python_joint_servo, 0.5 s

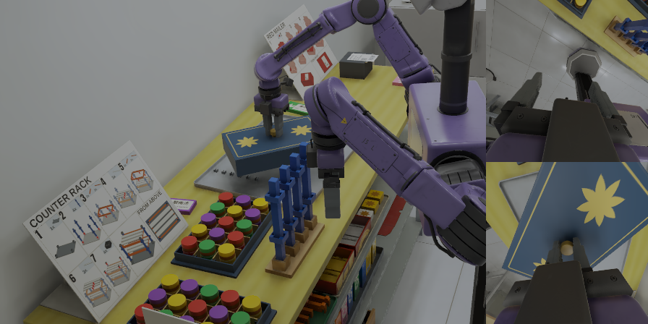R joints 155 15 -5 99 4 -65 -51, 505 -343 170, -1 0 -100, 91 -41 0, 25. L joints 169 71 52 120 6 -145 105, 333 301 347, 0 0 -100, -1 -100 0, 94. Torso joints 740. Base. Camera 327 1344 1035, 15 -86 -49, -99 -11 -11
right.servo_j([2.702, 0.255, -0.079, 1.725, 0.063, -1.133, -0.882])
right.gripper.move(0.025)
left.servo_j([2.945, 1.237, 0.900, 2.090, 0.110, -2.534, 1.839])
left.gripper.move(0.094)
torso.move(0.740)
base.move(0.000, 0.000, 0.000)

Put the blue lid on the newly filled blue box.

right.servo_j([2.516, 0.116, 0.210, 1.519, 0.085, -1.219, -0.956])
right.gripper.move(0.000)
left.servo_j([2.947, 1.240, 0.899, 2.091, 0.112, -2.536, 1.841])
